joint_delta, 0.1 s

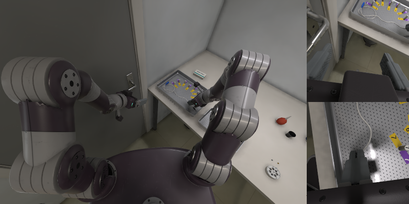R joints 29 36 21 107 81 26 36, 452 -299 51, 37 29 -88, 60 -80 -1, 1. L joints -8 4 33 126 -46 -37 21, 432 38 189, 57 -52 -64, -63 -77 7, 94. Torso joints 752. Camera 13 -8 756, 55 -6 -83, -10 -99 0

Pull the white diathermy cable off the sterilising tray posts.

R487521525468544494466499
